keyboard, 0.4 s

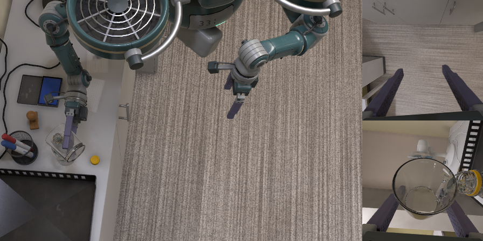R -233 1589 493, -8 0 -100, 1 100 0, 74. L 222 1404 585, -11 99 -11, -4 11 99, 80. Camera 1844, 6 94 35, 100 -6 0

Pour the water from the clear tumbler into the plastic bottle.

R> a1 r3 w2 k2 l2 x6
